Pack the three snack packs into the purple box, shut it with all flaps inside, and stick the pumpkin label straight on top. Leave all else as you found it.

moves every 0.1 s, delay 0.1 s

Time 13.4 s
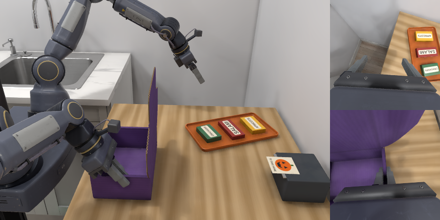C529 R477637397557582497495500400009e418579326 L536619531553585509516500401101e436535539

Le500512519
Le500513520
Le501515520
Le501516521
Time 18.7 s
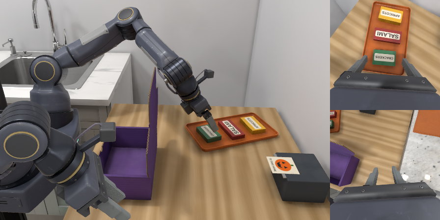C529 R482609349552584516530500405040e384594319 L539639471547586519538500407101e470564523

L506526504
L503513503
hold
hold
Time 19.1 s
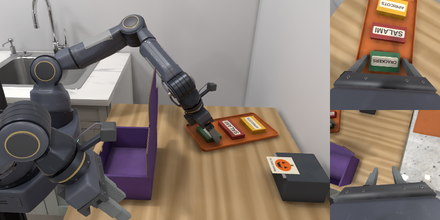C529 R482609349553584516530500405040e384594319 L542648472547586519537500407101e473570522

hold
L499499500499500500497
hold
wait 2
L499499501500500500497
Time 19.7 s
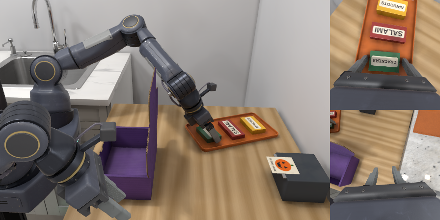C529 R482609349552584516530500405040e384594319 L542648472547587518537499407098e473570522

hold
L499500501500500500497
hold
L499500501500500500497
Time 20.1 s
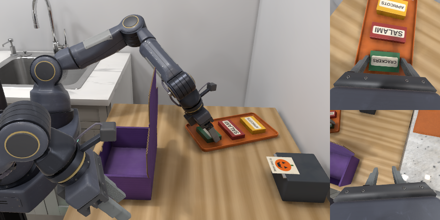C529 R482609349552584516530500405040e384594319 L542648472547587518537500407092e473570522

L499499501
L499499501500500500497
hold
L499499501500500500497
